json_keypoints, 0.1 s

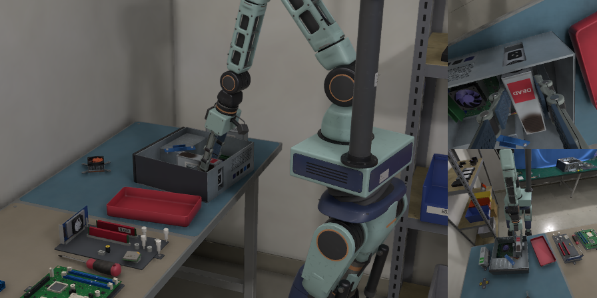R 444 66 101, 31 4 -95, -12 99 0, 38. Base. Camera -775 1574 945, 56 -73 -38, -79 -61 0
{"arm": {"points": [406.7, 60.9, 215.3, 447.2, 36.9, 101.2, 440.2, 94.3, 101.3]}, "base": [0.0, 0.0, 0.000]}

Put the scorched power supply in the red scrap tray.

{"arm": {"points": [405.9, 60.8, 218.7, 444.9, 55.6, 104.9, 442.5, 75.5, 104.9]}}
